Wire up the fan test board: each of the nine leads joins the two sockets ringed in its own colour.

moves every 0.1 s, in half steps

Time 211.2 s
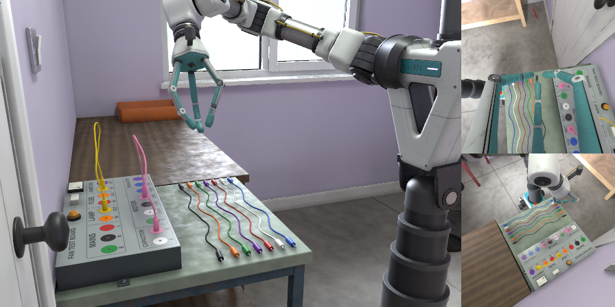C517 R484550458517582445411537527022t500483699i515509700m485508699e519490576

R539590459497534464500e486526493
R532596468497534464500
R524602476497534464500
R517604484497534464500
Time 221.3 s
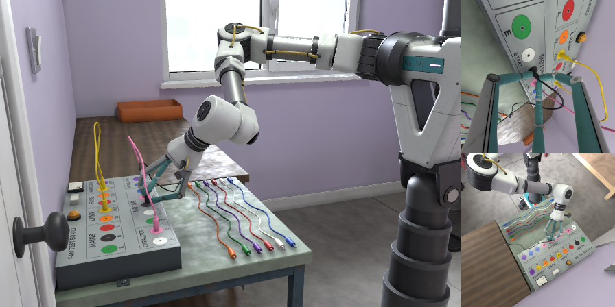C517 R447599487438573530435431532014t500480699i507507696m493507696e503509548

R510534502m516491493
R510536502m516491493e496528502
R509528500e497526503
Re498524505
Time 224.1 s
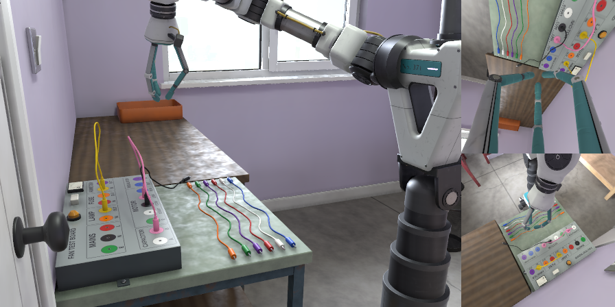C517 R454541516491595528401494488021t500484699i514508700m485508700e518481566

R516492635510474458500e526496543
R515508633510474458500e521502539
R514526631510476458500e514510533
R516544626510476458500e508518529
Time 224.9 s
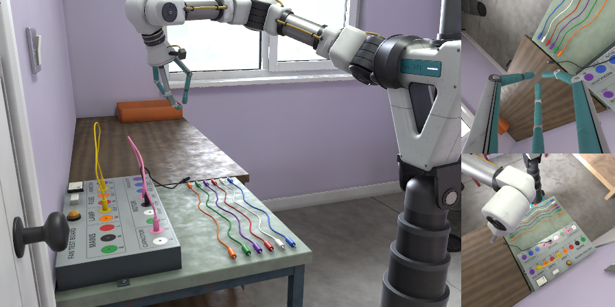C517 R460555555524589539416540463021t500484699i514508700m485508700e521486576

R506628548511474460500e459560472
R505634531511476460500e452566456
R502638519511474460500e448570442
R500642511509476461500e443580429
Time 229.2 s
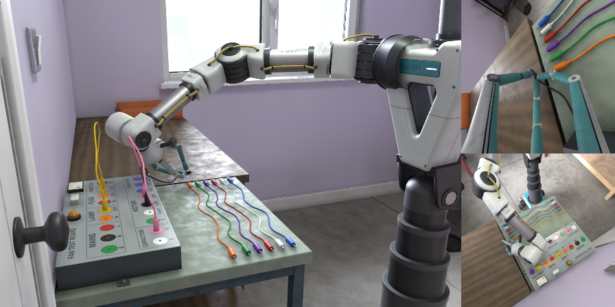C517 R459610562546567558454574450010t500480699i506500695m493500696e503522551

R517352475492520532500e533394584
R520354461489524535500e536402578
R521358449490524537500e538412566
R524362435490526537500e539420553
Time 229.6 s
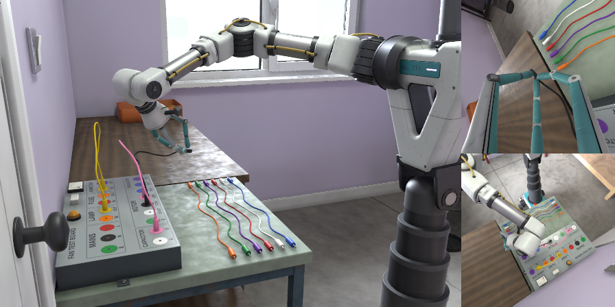C517 R461589556537579549435560453010t500480699i506500695m493500696e509505565

R525368423491526539500e536428541
R524378411491526539500e531434526
R522388401492524536500
R521398393492524536500
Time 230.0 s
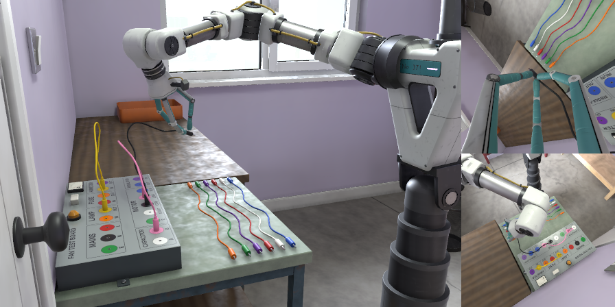C517 R464570541526588541418542461010t500480699i506500695m493500696e515493570

R519404385490524537500
R517412379490524537500
R513420374490524537500e505450467
R508430370490524537500e500452456
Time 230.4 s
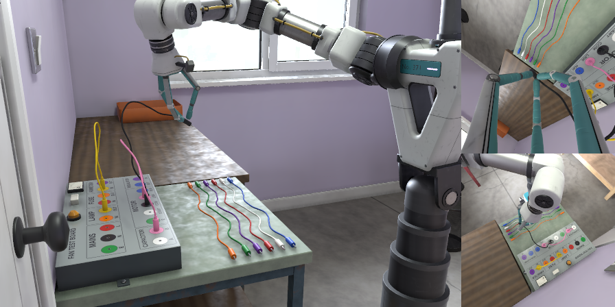C517 R465559525513593535408525469010t500480699i506500695m493500696e517485568

R504436365491524539500e498452446
R499444363491524539500e495458439
R494450363491524539500e494462431
R486456360488524538500e492466423
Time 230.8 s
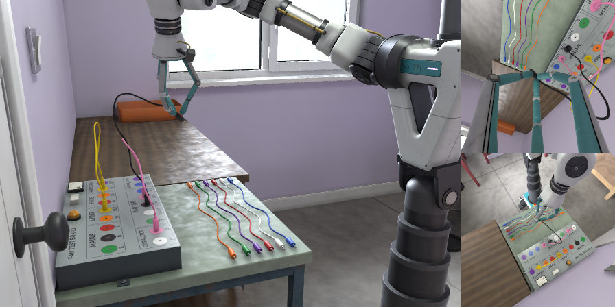C517 R463549500495596529401500483010t500480699i506500695m493500696e516477558

R480462360488524538500e491470414
R474468361489524540500e490476408
R468472361491524539500e492480401
R459480363491524539500e491488395
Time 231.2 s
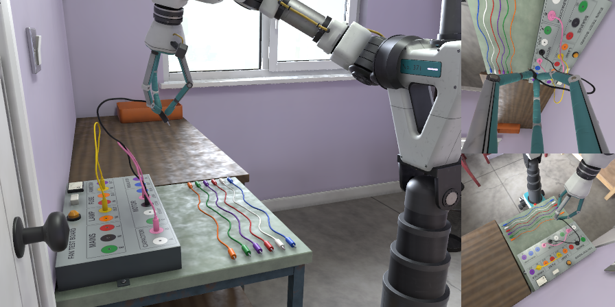C517 R457544478479594526402479497010t500480699i506500695m493500696e515472543

R451488364491522539500e490498388
R445500369489522540500e490508387
R438514374489522540500e491518386
R432536386490524542500
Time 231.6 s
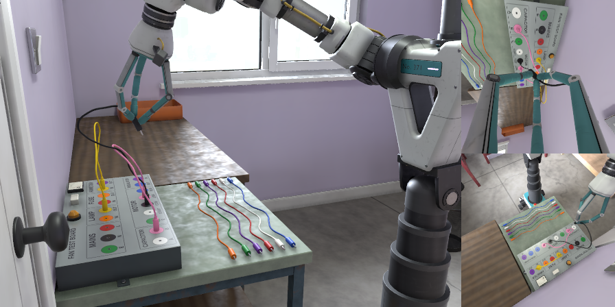C517 R446544457463589525409460511010t500480699i506500695m493500696e513472524

R432560399490524542500
R442592423490522542500
R456616445490522542500e481564436
R477634467491522539500e480568454
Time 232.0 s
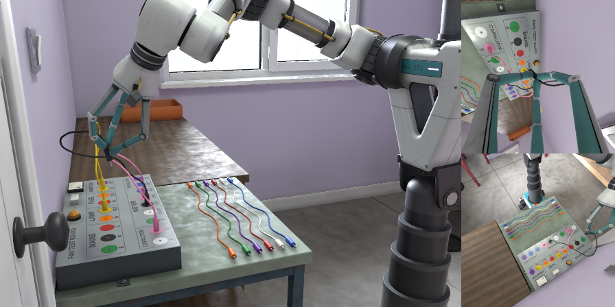C517 R435558445448581527423442525010t500480699i506500695m493500696e511480509

R489640481490520537500
R498628490493516529500e474584481
R503610497e474586490
R504586498e480570494
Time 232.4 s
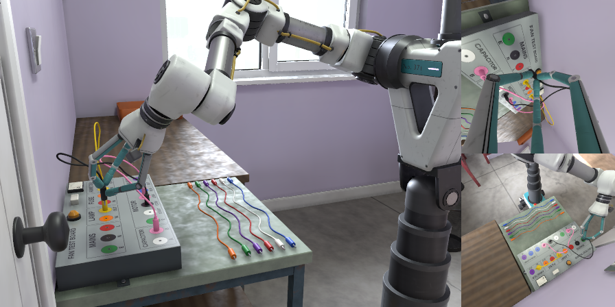C517 R434576444439574530434432532010t500480699i506500695m493500696e507492504

R504568500
R504554498499500503500
R504548498
R502536499
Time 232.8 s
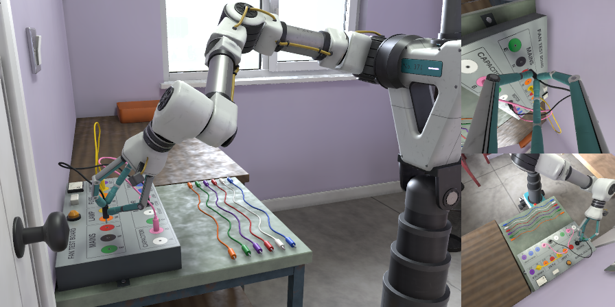C517 R434588444438573529435431533010t500480699i506500695m493500696e506499504

hold
R502506499
hold
hold
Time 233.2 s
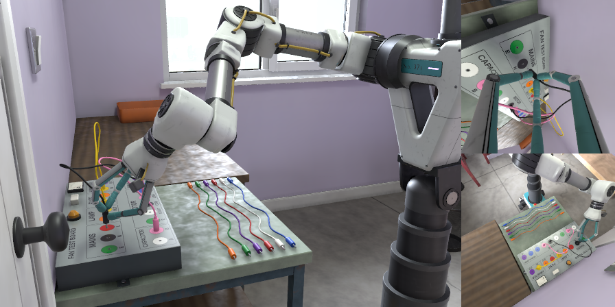C517 R434589444438573529435431533010t500480699i506500695m493500696e505501503

hold
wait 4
R504510500499500498500
R504522500498500496500
R503526501
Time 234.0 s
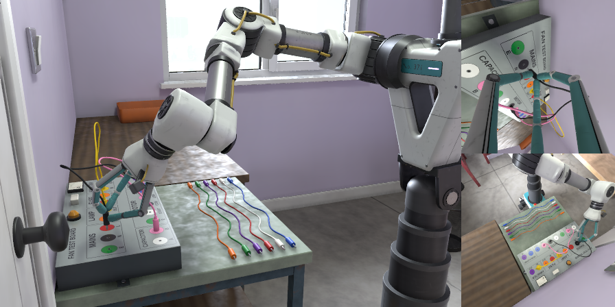C517 R434591444439573529435432533010t500480699i506500695m493500696e505502504

R503522501e494526501
R502516499e493530505
R504514500e493530510
R504514498e495526504
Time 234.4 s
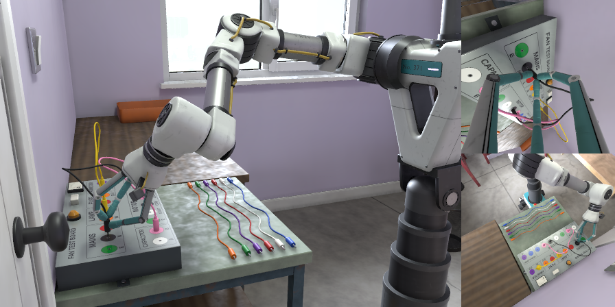C517 R434595444439574529434433534010t500480699i506500695m493500696e504506504

R505512498e497522497
R505514498
R505516498
R506520499
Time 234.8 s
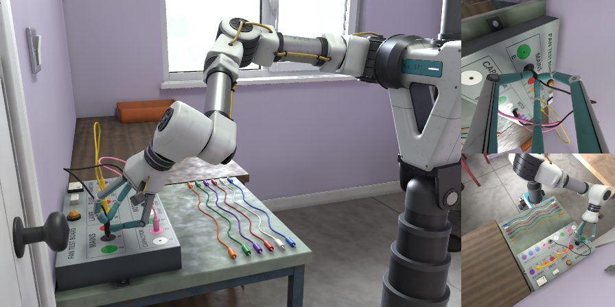C517 R434596444439574529434433534010t500480699i506502696m493502696e504508504

R508522499
R510524498
R510524498
R510528498
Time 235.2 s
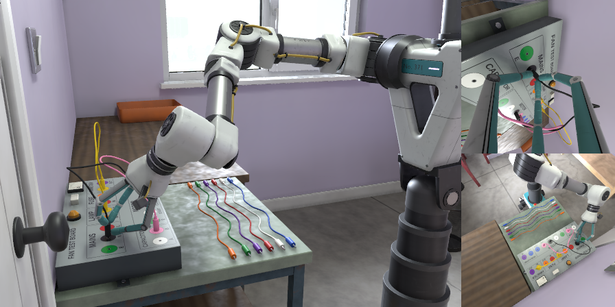C517 R435598444439574529435432534012t500480699i506505696m493504696e504509504

R510530498
R510534498
R510534498m517491493
R508532499m517490493
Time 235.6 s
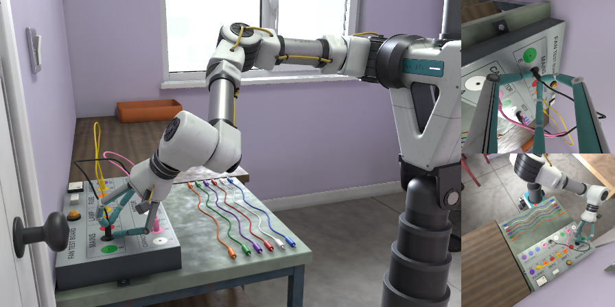C517 R436600443438573529435432534017t500480699i507510696m493509696e504511503

hold
hold
hold
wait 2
R504508500t500501500i498494500m500494500
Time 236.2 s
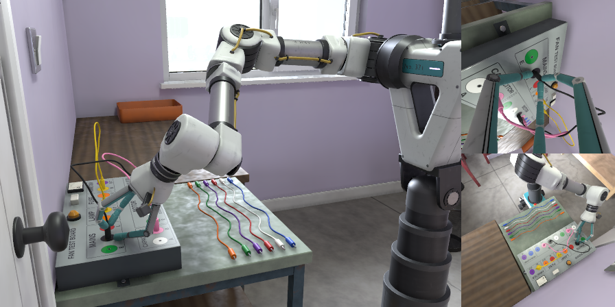C517 R436601443438573529435432534018t500480699i508511696m493511696e504511503

R503498501t500502499i505497502m495496502
R502494499t500507498i499493500m501492500
R502490499
R507482497i496493499e502486499
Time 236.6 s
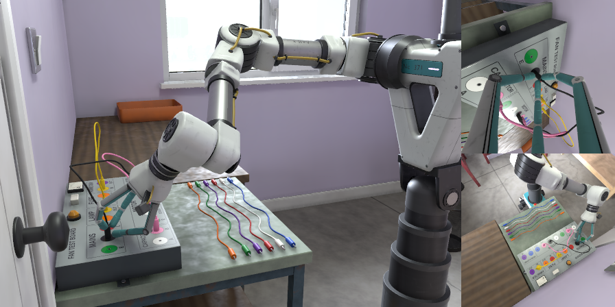C517 R436600443439574529434433534011t500486698i510508698m492504697e504511504

R514472496499500498500t500497502i505499502m494505502e503476501
R512436497492504492500i506501503m492506503
R507398497485508487500i506503502
R501366502476512480500m498501500e501432548
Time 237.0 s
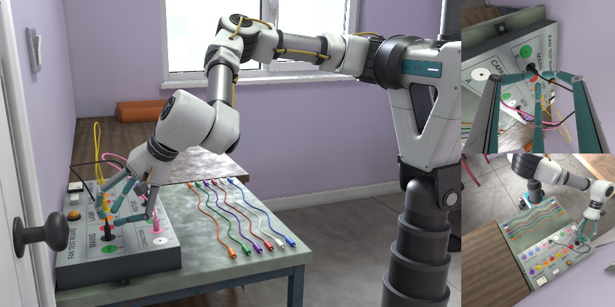C517 R437591442443578527432437538022t500483700i515508700m485509700e504505506

R502356504471516473500e505434550
R504352505466518471500e505436552
R509354505465518470500i499500500e507444551
R516356506465518470500e510448552
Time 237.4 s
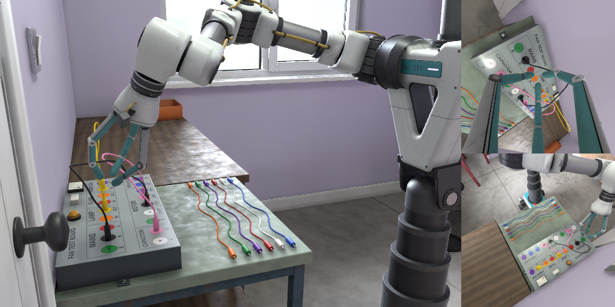C517 R438568443458589516428456555022t500483700i515509700m485508699e505494515

R528358509465518470500e511450550
R549372513465518470500e511456559
R571388517465518470500e511464574
R597416521465518470500e509476590
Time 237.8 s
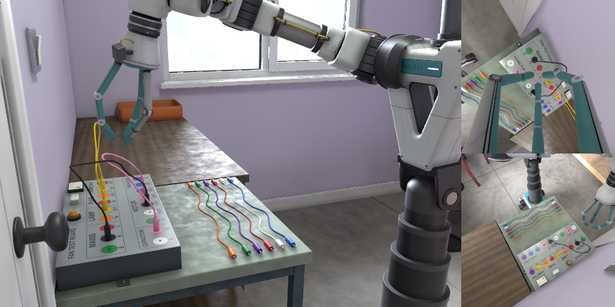C517 R447549444474597501429480568021t500483700i514509700m485508699e506486524

R616446525465518470500e508488603
R626478528464518468500e509502614
R628502529464518468500
R628526529464518468500
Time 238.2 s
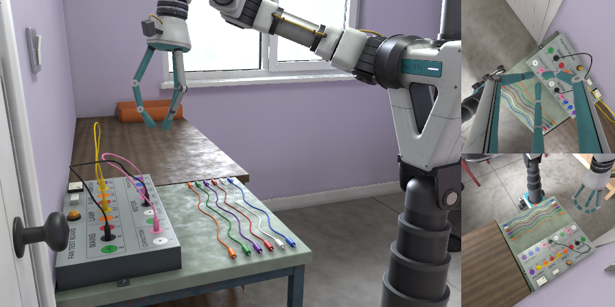C517 R465545447487598485434503575021t500483700i514509700m485508699e508485542

R626546528466518467500
R616568525466516467500
R604586524464516468500
R588604520464518468500e522584610
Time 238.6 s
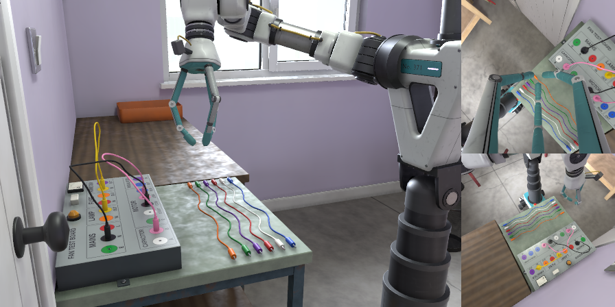C517 R484555450501594467444528578021t500483700i514509700m485508699e510494561

R572616519464518468500
R552628514464518468500
R538634512465518470500
R524640509465518470500
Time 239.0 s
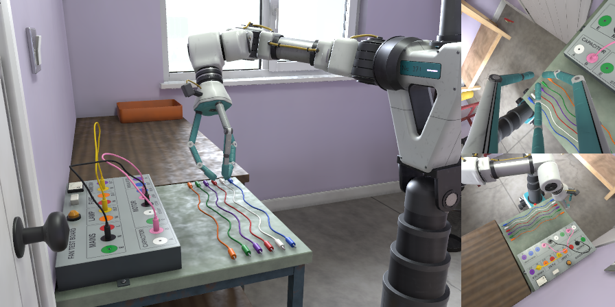C517 R495576451514583446461554574021t500483700i514509700m485508699e514509575

R517642508465518470500e529596555
R510644507465518470500e527594543
R505642507466518471500e524588531
R505628507475514478500
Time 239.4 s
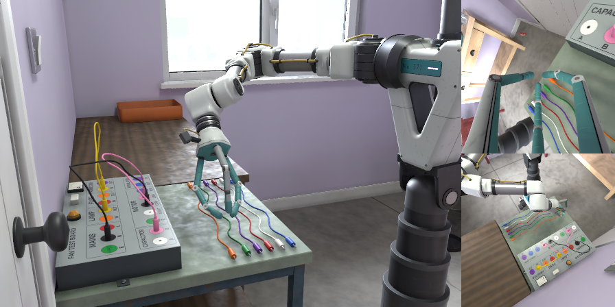C517 R497595451520570432476571566021t500483700i514509700m485508699e518524583

R502604504
R503566501494504496500
R504534498
hold
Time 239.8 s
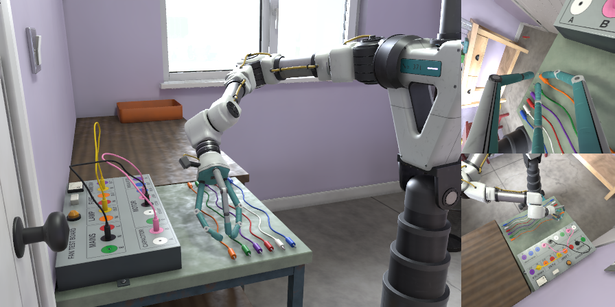C517 R497609451521564426483577562021t500483700i514509700m485508699e519531583

hold
hold
hold
R509518500
R514538502498498501500
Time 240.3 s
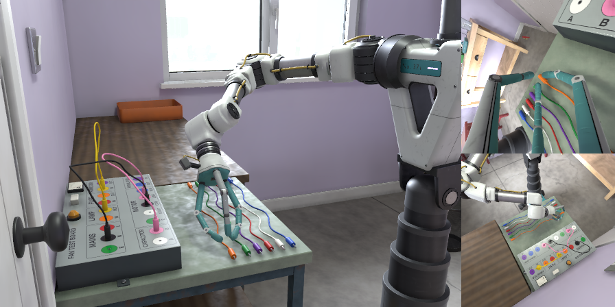C517 R497610452521564426483577562021t500483700i514509700m485508699e519532583

R514552502
R510550502
R506534499501500502500
R504518498
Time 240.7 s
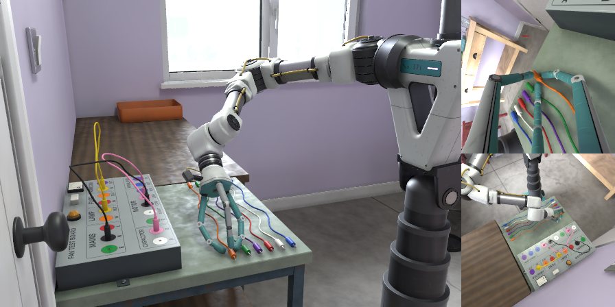C517 R498617452521564426482577561020t500483700i513506699m485506699e519536582

hold
Ri502503501
Ri502504501m500504502
Ri502505501
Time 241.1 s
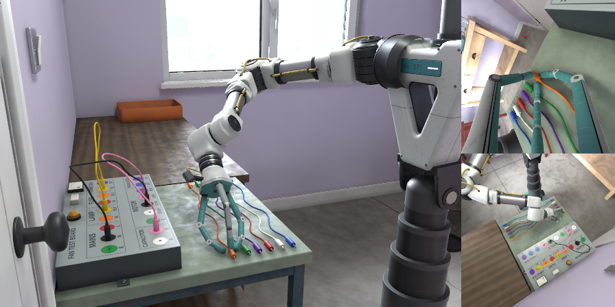C517 R498618452521564426482577561018t500483700i513505699m486505699e519536582

Rt500497500i480491492m519492494
Ri476490490m524491490
R504502498
Ri484497494m518498493
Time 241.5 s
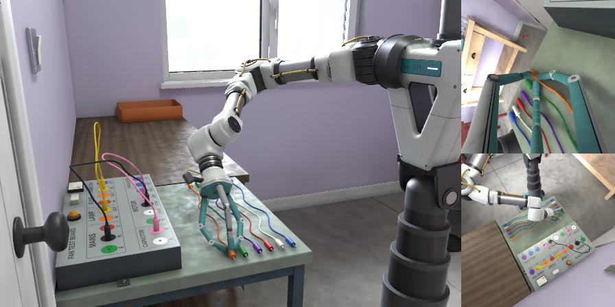C517 R498618452521564426482577562010t500480700i506499695m492499696e519536582

Ri484499494m517500494
hold
hold
Rm517499494
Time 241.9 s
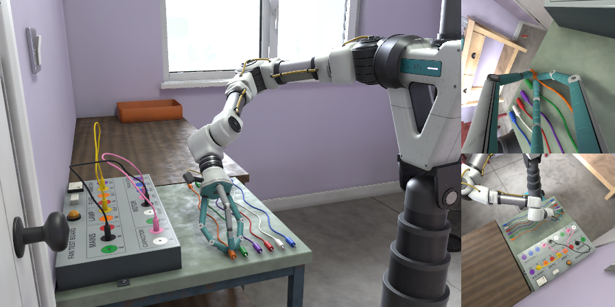C517 R498618452521564426482577562010t500480700i506500696m492499696e519536582

hold
hold
hold
hold
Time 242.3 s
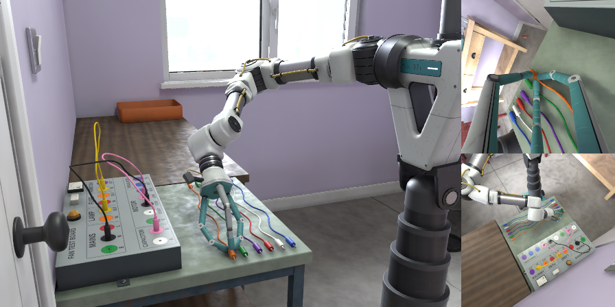C517 R498618452521564426482577562010t500480700i506500696m492499696e519536582

hold
hold
R502454499507496506500
R501408502514492511500e497444508
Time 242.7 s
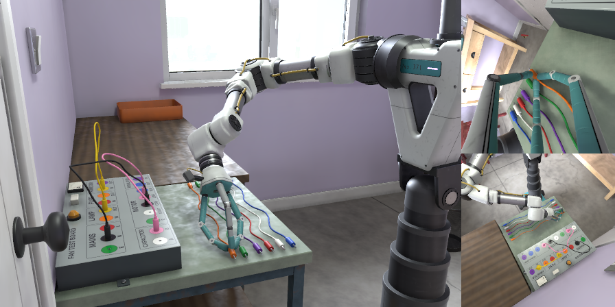C517 R498616452521566428480576562010t500480700i506500696m492499696e519535582

R498368505521490517500e495418509
R497358512527486521500
R492356521530486524500
R488356527533484525500
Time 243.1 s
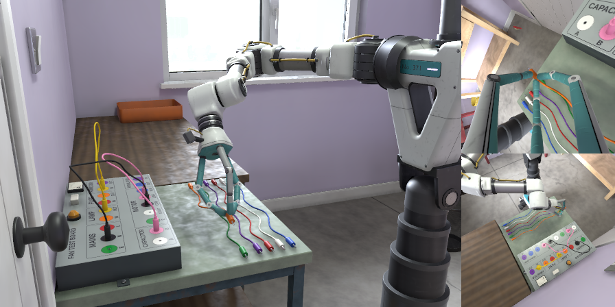C517 R497598455519575437469565569010t500480700i506500696m492499696e518522583

R481360537533484525500
R476366545533484525500
R469372553531482526500e504426494
R461378561531482526500
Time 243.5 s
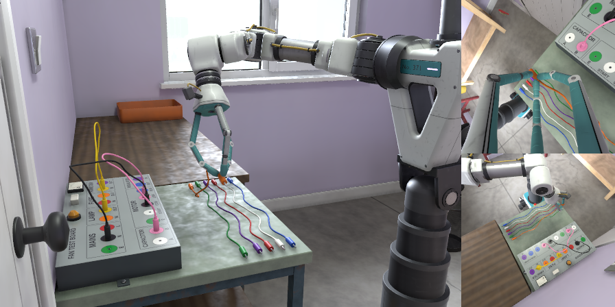C517 R492575464511588455453545576010t500480700i506500696m492499696e518510582

R452386565532482528500
R445396568534484527500
R435406570533484525500
R426412574533484525500
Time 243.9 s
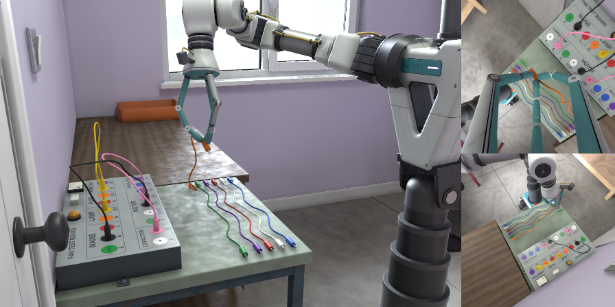C517 R482559476501596471441524577010t500480700i506500696m492499696e518501580

R417422574533484525500e501458482
R411432572534484527500e500460480
R403442567534484527500
R397450563532484528500
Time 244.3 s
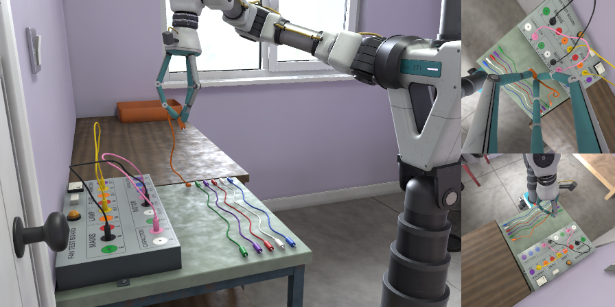C517 R466549489489599488432502574010t500480700i506500696m492499696e518494577

R390458557532484528500
R385468552532484528500
R380476544534484527500
R376486537534484527500e476494450
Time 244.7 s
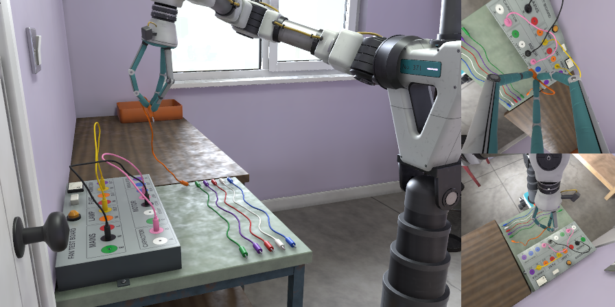C517 R446544498476597503427480566010t500480700i506500696m492499696e516492571

R372502528534484527500e474500446
R374516521532484528500e474504446
R380542511533484529500
R394566503533484529500
